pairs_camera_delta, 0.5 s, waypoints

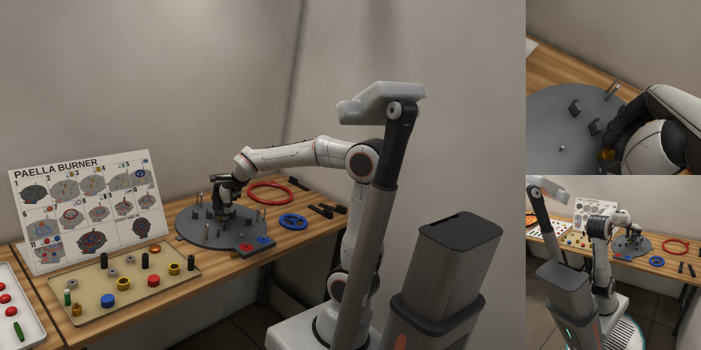R -148 141 1461, -12 91 39, -41 -40 82, 20, tips 20 45 176, 33 87 177, 8 85 177, -14 61 79, -31 60 72. Base. Camera 760, 12 -91 -39

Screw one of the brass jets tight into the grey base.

position x=-22 y=-11 z=+15 rotation rx=-0.2 ry=-0.2 rz=+0.0 grip=+2 thumb thumb_x=+2 thumb_y=+1 thumb_z=-2 index index_x=+0 index_y=+2 index_z=+0 middle middle_x=+0 middle_y=+3 middle_z=+0 ring ring_x=+0 ring_y=+0 ring_z=+0 little little_x=+1 little_y=-1 little_z=+0 | base forward=+0 left=+0 turn_left=+0.0
